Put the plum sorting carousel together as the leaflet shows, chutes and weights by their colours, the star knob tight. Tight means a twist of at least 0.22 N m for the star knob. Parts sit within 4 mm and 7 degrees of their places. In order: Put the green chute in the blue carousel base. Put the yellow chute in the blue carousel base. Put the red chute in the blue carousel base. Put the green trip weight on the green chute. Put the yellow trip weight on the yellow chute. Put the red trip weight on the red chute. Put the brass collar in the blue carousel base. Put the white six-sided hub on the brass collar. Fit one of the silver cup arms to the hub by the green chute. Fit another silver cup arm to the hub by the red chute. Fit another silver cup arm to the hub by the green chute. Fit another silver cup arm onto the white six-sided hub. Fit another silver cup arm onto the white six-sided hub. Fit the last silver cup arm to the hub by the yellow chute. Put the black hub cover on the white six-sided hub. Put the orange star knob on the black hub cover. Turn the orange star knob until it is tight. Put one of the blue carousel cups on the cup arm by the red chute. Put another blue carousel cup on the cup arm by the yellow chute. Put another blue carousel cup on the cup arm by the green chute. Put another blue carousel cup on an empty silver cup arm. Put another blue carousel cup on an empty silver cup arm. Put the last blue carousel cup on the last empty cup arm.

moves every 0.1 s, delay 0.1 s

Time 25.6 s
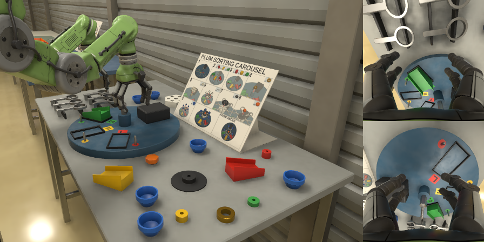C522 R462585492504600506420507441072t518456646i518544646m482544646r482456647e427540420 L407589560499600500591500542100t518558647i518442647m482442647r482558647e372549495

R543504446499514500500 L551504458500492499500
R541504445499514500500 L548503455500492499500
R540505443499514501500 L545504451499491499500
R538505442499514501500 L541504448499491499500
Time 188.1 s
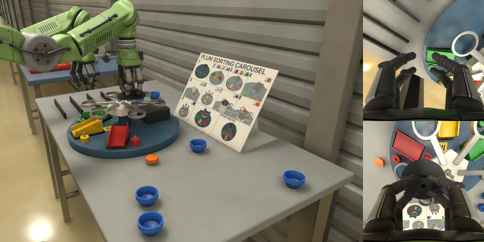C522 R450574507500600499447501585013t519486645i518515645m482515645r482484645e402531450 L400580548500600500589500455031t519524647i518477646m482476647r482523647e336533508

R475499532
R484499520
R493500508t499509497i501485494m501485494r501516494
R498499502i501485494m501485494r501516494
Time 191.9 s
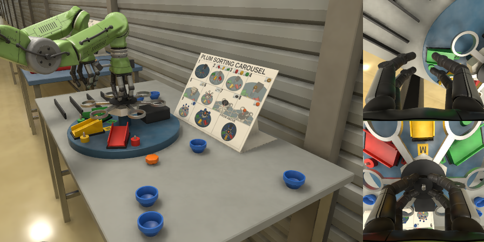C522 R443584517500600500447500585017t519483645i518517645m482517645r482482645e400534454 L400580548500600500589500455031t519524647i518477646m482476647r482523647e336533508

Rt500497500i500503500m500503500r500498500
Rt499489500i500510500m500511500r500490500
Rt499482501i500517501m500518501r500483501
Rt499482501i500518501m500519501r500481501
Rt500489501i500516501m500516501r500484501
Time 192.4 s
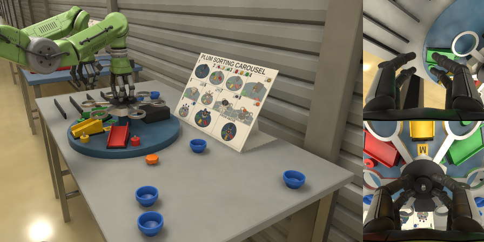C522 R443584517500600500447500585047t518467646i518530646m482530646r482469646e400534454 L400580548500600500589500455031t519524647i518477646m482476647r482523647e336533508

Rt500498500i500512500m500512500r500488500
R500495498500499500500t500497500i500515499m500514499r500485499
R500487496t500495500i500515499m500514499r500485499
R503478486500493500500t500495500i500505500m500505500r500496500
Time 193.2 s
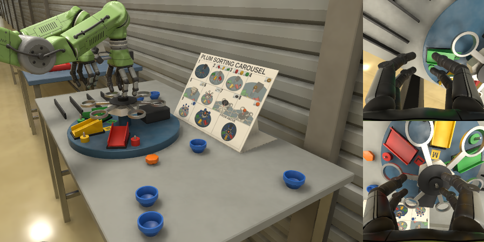C522 R448576501501600501424500565067t518459646i518543646m482542646r482457646e399533443 L400580548500600500589500455031t519524647i518477646m482476647r482523647e336533508

R523515439499466500500
R526520442499467500500
R528524446499468500500
R529531452499471500500
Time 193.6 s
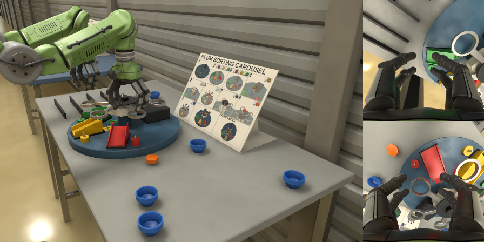C522 R458583477500600501403500524066t518459646i518541647m482541647r482459646e397536432 L400580548500600500589500455031t519524647i518477646m482476647r482523647e336533508

R530538458499473500500
R530541463499475499500
R529539467500477499500
R523530475500483499500
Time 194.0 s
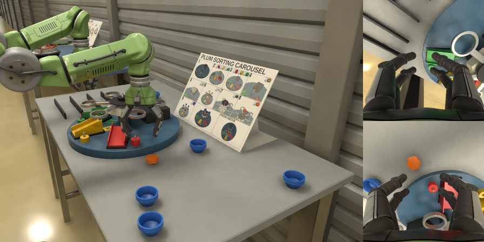C522 R471600461499600500401499487066t518459646i518541647m482541647r482459646e402539428 L400580548500600500589500455031t519524647i518477646m482476647r482523647e336533508

R515520483500489499500
R507509491500494498500
hold
hold
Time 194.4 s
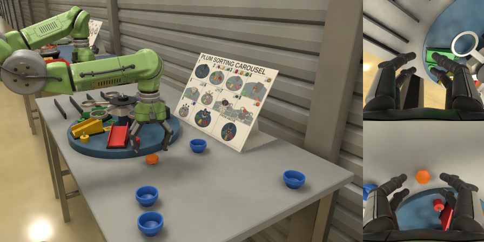C522 R475605457500600500403500476066t518459646i518541647m482541647r482459646e404540427 L400580548500600500589500455031t519524647i518477646m482476647r482523647e336533508

R499499500
hold
R500500500
hold
hold
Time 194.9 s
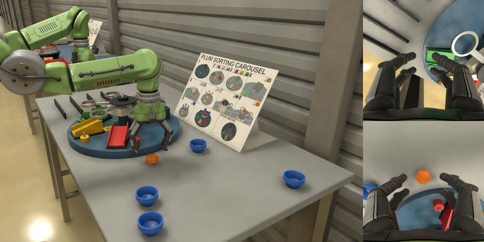C522 R475605457500600500403500477066t518459646i518541647m482541647r482459646e404540427 L400580548500600500589500455031t519524647i518477646m482476647r482523647e336533508

hold
hold
R499499500
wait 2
R499507500500499500500t500504500i500496500m500495500r500505500
R499516500500498500500t500510500i500490500m500490500r500510500
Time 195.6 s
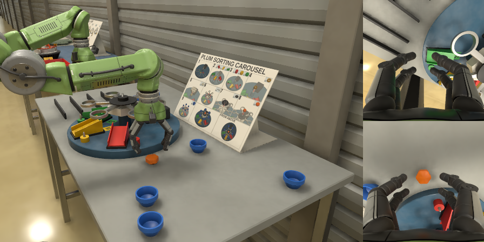C522 R475605457500600500403500477066t518459646i518541647m482541647r482459646e404540427 L400580548500600500589500455031t519524647i518477646m482476647r482523647e336533508

R498522500t500512500i500488500m500488500r500512500
R498523500t500512500i500488500m500488500r500512500
R499518500t500512500i500488500m500488500r500512500
R499510500t500512500i500488500m500488500r500512500
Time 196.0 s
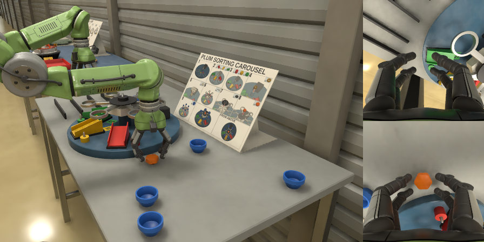C522 R475614457500600500403500475040t518473646i518529647m482528647r482471647e405542428 L400580548500600500589500455031t519524647i518477646m482476647r482523647e336533508

Rt500511500i500488500m500488500r500512500
R499500499t500504499i500493498m500493498r500506498
Rt500515494i500478491m500478491r500522491
Rt500521489i500469484m500471485r500529485
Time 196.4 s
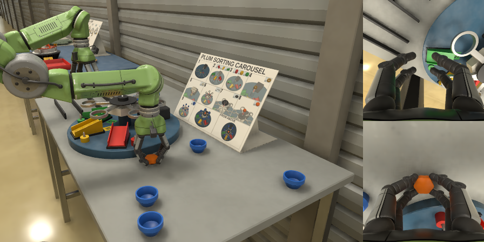C522 R475616457500600500403500475020t518482646i518518646m482517646r482483646e405542427 L400580548500600500589500455031t519524647i518477646m482476647r482523647e336533508

R499495500t500522490i500470485m500472486r500529486
R499489500t500522489i500469484m500471485r500529485
R499482500m500472485
R499477500t499521490
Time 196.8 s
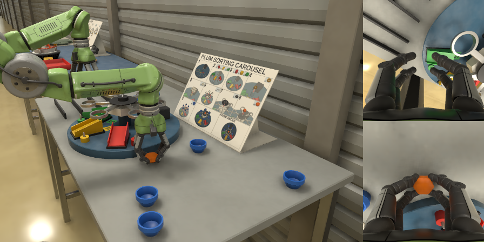C522 R475613457500600500403500475016t519485645i518517645m482515645r482485645e404541427 L400580548500600500589500455031t519524647i518477646m482476647r482523647e336533508

R499477500i500470485m500472486
R500481499t499523488i500466481m500469482r500532482
R499489499t499522489i500467483m500470484r500531484
Rt499520490i500470485m500473486r500528486
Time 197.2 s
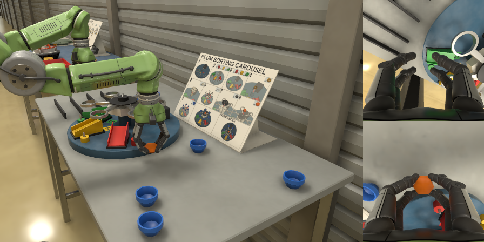C522 R475605457500600500403500475015t519485645i518517645m482515645r482485645e404540427 L400580548500600500589500455031t519524647i518477646m482476647r482523647e336533508

hold
Rr500527486
R499498501500499500500
R497493504500495500500
R495486510500489500500
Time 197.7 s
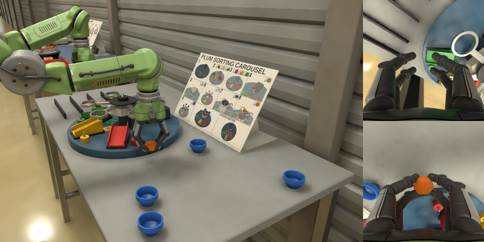C522 R475604457500600500403500474016t519485645i518517645m482515645r482485645e404539427 L400580548500600500589500455031t519524647i518477646m482476647r482523647e336533508

R491474519500478500500
R487463528500467500500
R484456535500459500500t500522489i500468483m500471484r500530484
R482455538500456501500t500525487i500465480m500467481r500533481
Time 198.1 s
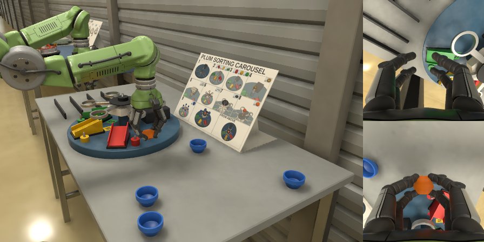C522 R471593466501600500419501441016t519485645i518517645m482515645r482485645e403535431 L400580548500600500589500455031t519524647i518477646m482476647r482523647e336533508

R481465539500454501500t499528485i500461476m500464478r500537478
R479476540500452501500t499528484i500459474m500462476r500538476
R478486540500451501500i500460475m500463477
R478488541500451500500r500537477
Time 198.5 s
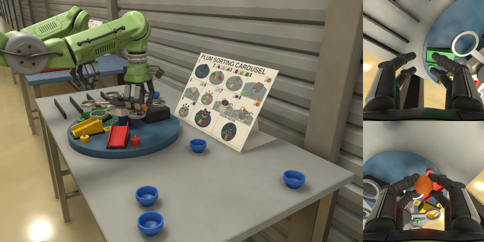C522 R463580483500600500473500404015t519485645i518517645m482514645r482485645e402528437 L400580548500600500589500455031t519524647i518477646m482476647r482523647e336533508

R478490540501451500500t499527485i500461476m500464478r500536478
R477490540501451500500
R476490539501451501500
R475491538500451501500t499526485m501465479
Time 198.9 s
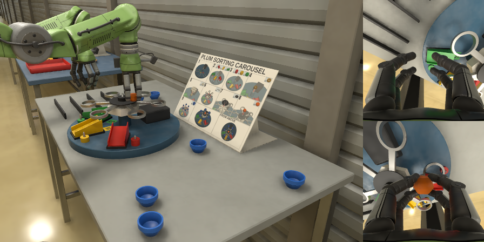C522 R454576500501600500542499409015t519486645i518517645m482514645r482485645e401522445 L400580548500600500589500455031t519524647i518477646m482476647r482523647e336533508

R476493535501454500500
R479495532501458500500
R484497523501469500500
R489498515501480500500
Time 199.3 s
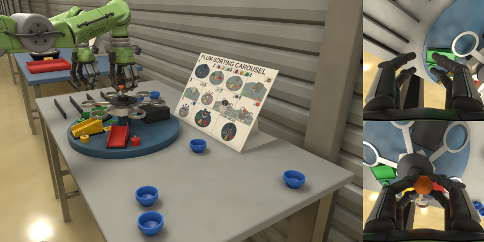C522 R445574514500600499588500452015t520486645i518517645m482514645r482485645e400518452 L400580548500600500589500455031t519524647i518477646m482476647r482523647e336533508

R494500506501491500500
Rt498521489i501467482m501472485r501530484
Rt498518491i501471485m501476488r501526487
Ri501471485m501476488r501526487
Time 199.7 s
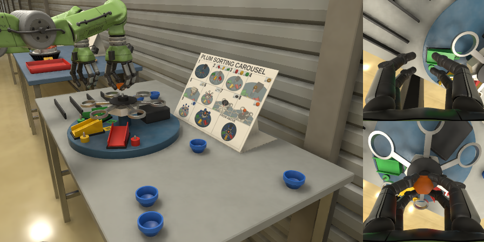C522 R443574517500600500593500463015t519485645i518517645m482514645r482485645e399518453 L400580548500600500589500455031t519524647i518477646m482476647r482523647e336533508

Rt499519491i501471485m501475488r501526487
R500499499t499520491i501470485m501474487r501527487
Rt499520490i501470484m501473486r501527486
Ri501470484m501474486r501527486
Ri501470485m501474487r501527486
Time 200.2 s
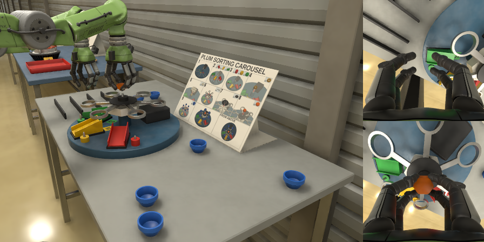C522 R443574517500600500593500463016t519485645i518517645m482514645r482485645e400518453 L400580548500600500589500455031t519524647i518477646m482476647r482523647e336533508

Ri501470485m501474487r501527486
R499499499500499500500i501470485m501474487r501527487
Ri501470485m501474487r501527487
R499501498500500500500i501471485m501474487r501527487
R500504497i501471485m501475487r501527486
R500507497i501471485m501475487r501527486
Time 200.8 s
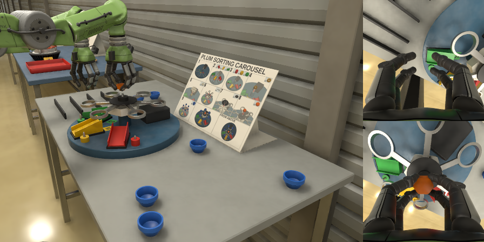C522 R443575517500600500593500463016t519485645i518517645m482514645r482485645e400518453 L400580548500600500589500455031t519524647i518477646m482476647r482523647e336533508

R500508498i501471485m501475488r501527487
R499509498i501471485m501475488r501527487
R500508499i501471485m502475488r502527487
R500506499i502471485m502475487r502527486
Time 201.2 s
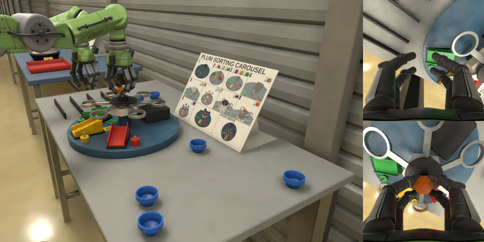C522 R443579516500600500593500463016t519485645i518517645m482514645r482485645e399520453 L400580548500600500589500455031t519524647i518477646m482476647r482523647e336533508

R499502499i502471485m502475487r502527486
Rt499521490i502469484m502472486r502529485
Rt499520490i502470484m502474487r502527486
Rt499523488i502466481m502470484r502531483
R499500499500513500500t499527485i502461476m502465479r502536478
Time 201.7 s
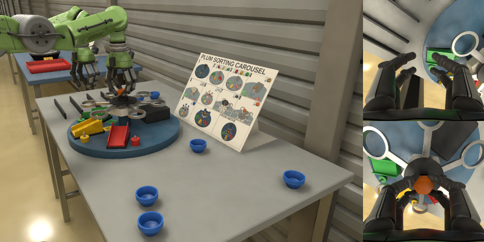C522 R443579516500600500593500463015t519485645i518517645m482514645r482485645e399520452 L400580548500600500589500455031t519524647i518477646m482476647r482523647e336533508

R499500499500536500500t499528484i501460475m502463477r502538477
R499500499500554500500i502460475m502464478r502537477
R500500499500560500500t498525487i502463479m502467482r502533481
R500500499500561500500t498527484i502460475m502464478r502537477
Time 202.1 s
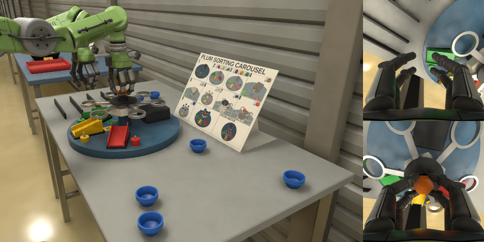C522 R443579517500600500552500414015t519485645i518517645m482514645r482485645e400523453 L400580548500600500589500455031t519524647i518477646m482476647r482523647e336533508

R500500498500561500500i502460475m502464478r502537477
R500500498500561500500i502460475m502464478r502537477
R500500498500561500500i502460475m502464478r502537477
R500500498500561500500i502460475m502464478r502537477e501504502
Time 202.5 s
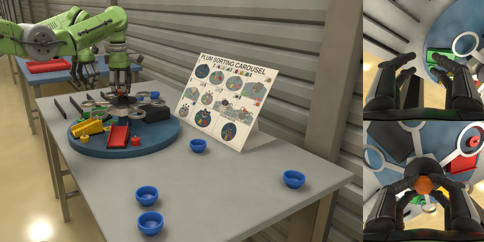C522 R443579517500600500468500405015t519485645i518516645m482514645r482485645e400527453 L400580548500600500589500455031t519524647i518477646m482476647r482523647e336533508

R499500498500562500500t499528484i502460474m502463477r502537476
R499500497500561500500i502460474m502463477r502537476
R499500497500561500500i502460474m502463477r502538476
R499500497500561500500i502460474m502464477r502538476
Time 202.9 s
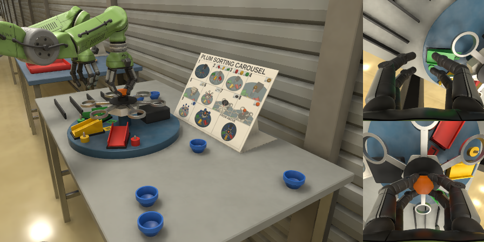C522 R443579517500600500407501464015t519485645i518516645m482514645r482485645e400529453 L400580548500600500589500455031t519524647i518477646m482476647r482523647e336533508

R499500497500561500500i502460474m502464477r502538476
R499500497500561501500i502460475m502464478r502538477
R498500497500561501500i502460475m502464478r502537477
R498500497500561500500i502460475m502464478r502537477
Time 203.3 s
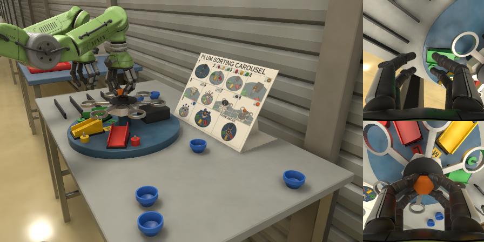C522 R443579517500600500413500549015t519485645i518516645m482514645r482485645e400532454 L400580548500600500589500455031t519524647i518477646m482476647r482523647e336533508

R498500497500561500500i502460475m502464478r502537477
R498500497500562500500i502460475m502464478r502537477
R498500497500561500500i502460475m502464478r502537477
R497500498500561500500i502460475m502464477r502537477
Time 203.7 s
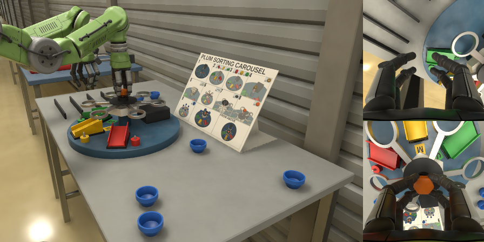C522 R444579517501600500482500598015t519486645i518516645m482514645r482485645e401535454 L400580548500600500589500455031t519524647i518477646m482476647r482523647e336533507

R498500498500561500500i502460475m502464477r502537477
R498500498500561500500i502460475m502464477r502537477
R498500498500561500500i502460475m502464478r502537477
R498500499500561500500i502460475m502464478r502537477
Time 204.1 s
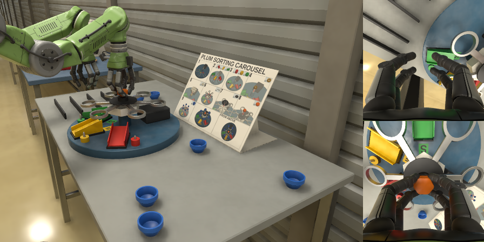C522 R443579516500600500564500577015t519486645i518517645m482514645r482485645e401537455 L400580548500600500589500455031t519524647i518477646m482476647r482523647e336533508

R498500499500561500500i502460475m502464478r502537477
R498500499501548500500i502460475m502464478r502537477
R498500499500525500500i502460475m502464478r502537477
Ri502460475m502464478r502537477
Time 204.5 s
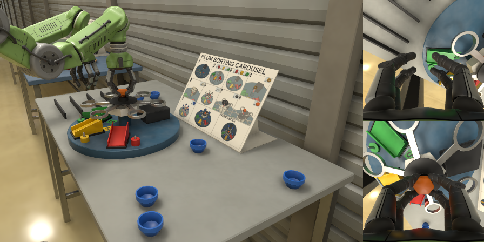C522 R443579516500600500597500523015t519486645i518517645m482514645r482486645e401538455 L400580548500600500589500455031t519524647i518477646m482476647r482523647e336533508

Rt498527485i502460475m502464478r502537477
Ri502460475m502464478r502537477
Rt499515494i501478490m501480491r501521491
R499499499t501500500i500499500m500499500r500501500
Rt500499500i500501500m500501500r500499500
R499499499t500499500i500501500m500501500r500499500
Rt499498500i500501500m500501500r500499500
Rt500498500i500501500m500501500r500498500
R499499499501487500500t499492500i500506500m500508500r500491500
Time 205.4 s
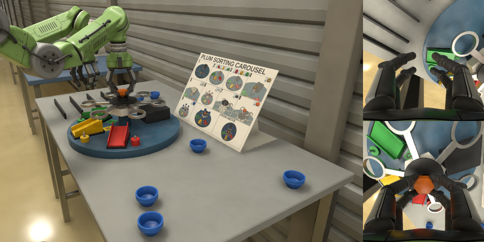C522 R443579516500600500597500523021t519483645i518520646m482517646r482483646e401538455 L400580548500600500589500455031t519524647i518477646m482476647r482523647e336533508

R499499499501464500500t499491500i500508500m500510500r500489500
R499499499500446500500t499494501r500493501
R500499499500440500500t500497501i500503501m500504501
R500499499500439500500i500500501
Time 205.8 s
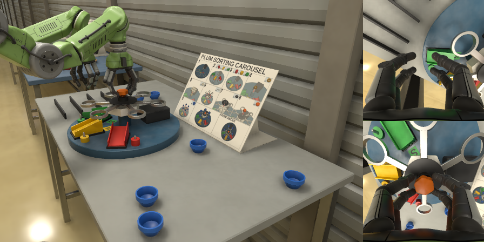C522 R443579517500600500572500570037t518474646i518527646m482526646r482474646e401537455 L400580548500600500589500455031t519524647i518477646m482476647r482523647e336533508

R499500499500439500500
R499499499500438500500i500499500
R500499499500439500500
R500499499500439500500
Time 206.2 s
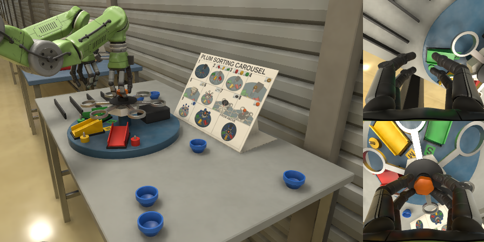C522 R443579516500600500492500600037t519474646i518527647m482527647r482474647e401535454 L400580548500600500589500455031t519524647i518477646m482476647r482523647e336533508

R499499499500440500500
R499500499500439500500
R499499499500439500500
R499499499500439500500
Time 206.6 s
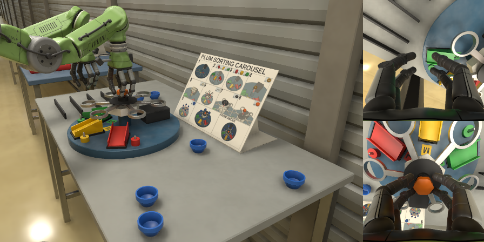C522 R443579517500600500419500558037t519474646i518527647m482527647r482474647e400533454 L400580548500600500589500455031t519524647i518477646m482476647r482523647e336533508

R500499499500439500500
R500500499500439500500
R500499498500440500500
R499499499500439500500
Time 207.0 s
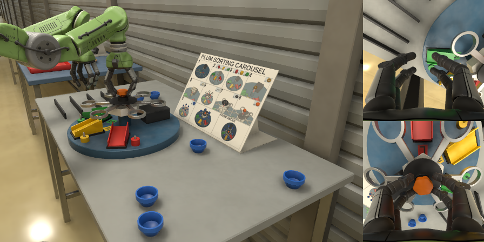C522 R443579517500600500403500475037t519474646i518527647m482527647r482474647e400530454 L400580548500600500589500455031t519524647i518477646m482476647r482523647e336533508

R499499499500439500500
R499499499500439500500
R499499499501439500500
R499500499501440500500
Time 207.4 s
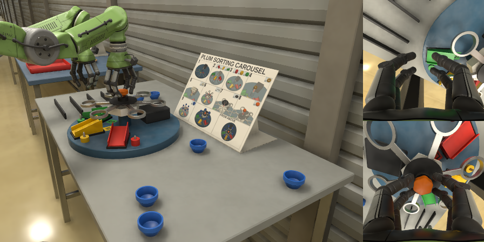C522 R443579517500600500458500409037t519474646i518527647m482527647r482474647e400527453 L400580548500600500589500455031t519524647i518477646m482476647r482523647e336533508

R500499499500440500500
R500499499500439500500
R499499499500439500500
R499500498500452500500
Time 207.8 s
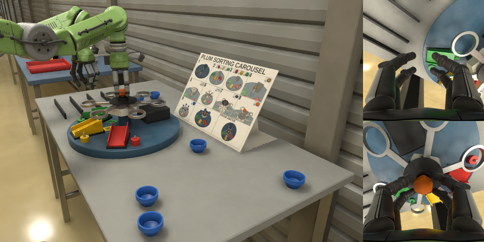C522 R443579517500600500541500409037t519474646i518527647m482527647r482474647e400524453 L400580548500600500589500455031t519524647i518477646m482476647r482523647e336533508

R499499499500475500500
hold
R500499499
hold
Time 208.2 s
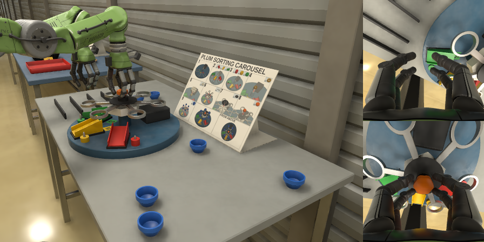C522 R443579517500600500569500427037t519474646i518527647m482527647r482474647e400523453 L400580548500600500589500455031t519524647i518477646m482476647r482523647e336533508

R500499499500500500500
R499499499t500502500i500497500m500497500r500503500
R499500499t500508500i500491500m500491500r500508500
Rt500512500i500488500m500488500r500511500
Rt500509498i500487496m500486496r500513496
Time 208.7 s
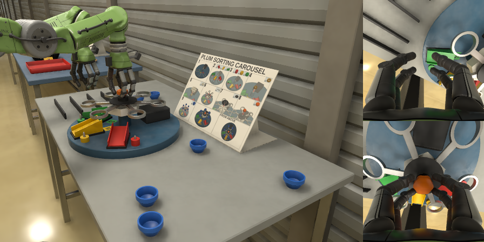C522 R443580516500600500569500427027t519478646i518522647m482522647r482478647e400523453 L400580548500600500589500455031t519524647i518477646m482476647r482523647e336533508

Rt500501500i500499500m500498500r500501500
Rt500503499i500495498m500497499r500504499
R499499499500504500500t500516494i500477491m500479491r500522491
R499500499500524500500t500528486i500461478m500462478r500539478
